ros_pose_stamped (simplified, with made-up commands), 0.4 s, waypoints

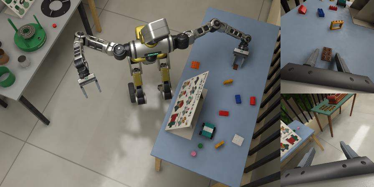R 334 -436 309, 79 22 -57, 26 -97 0, 82. L 164 653 18, 70 -42 -58, -52 -86 0, 52. Base. Camera 1132 -199 1914, -42 3 -91, 18 98 -4
right_pose: {position: {x: 0.3336, y: -0.4361, z: 0.3091}, orientation: {x: -0.879, y: -0.116, z: -0.458, w: 0.062}}
right_gripper: {position: 0.0822}
left_pose: {position: {x: 0.1640, y: 0.6534, z: 0.0183}, orientation: {x: 0.855, y: -0.238, z: 0.443, w: 0.125}}
left_gripper: {position: 0.0522}
base: {forward: 0.0000, left: 0.0000, turn_left: 0.000}

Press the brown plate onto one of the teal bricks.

right_pose: {position: {x: 0.3338, y: -0.4359, z: 0.3093}, orientation: {x: -0.879, y: -0.116, z: -0.458, w: 0.062}}
left_pose: {position: {x: 0.1640, y: 0.6534, z: 0.0184}, orientation: {x: 0.856, y: -0.237, z: 0.442, w: 0.125}}
left_gripper: {position: 0.0048}
